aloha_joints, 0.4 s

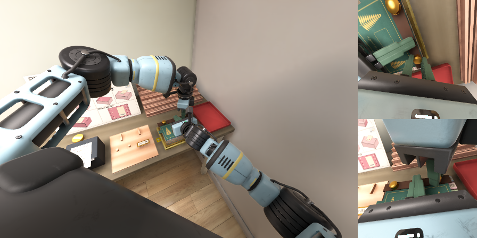R joints 79 0 -73 79 8 -35 41, 583 200 74, 63 69 -36, 74 -67 2, 0. L joints 127 22 -116 70 -75 71 145, 618 170 75, 1 0 -100, 98 20 1, 21. Torso joints 374. Base. Head 22 47. Camera 197 29 516, 63 25 -73, 37 -93 0
[2.210, 0.385, -2.016, 1.219, -1.317, 1.243, 2.536, 0.19, 1.382, 0.004, -1.268, 1.382, 0.145, -0.612, 0.717, 0.00, 0.374, 0.000, 0.000, 0.000, 0.382, 0.820]

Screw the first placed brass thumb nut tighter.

[2.191, 0.390, -1.973, 1.209, -1.344, 1.277, 1.664, 0.00, 1.390, -0.004, -1.299, 1.330, 0.198, -0.635, 0.702, 0.00, 0.372, 0.000, 0.000, 0.000, 0.380, 0.820]
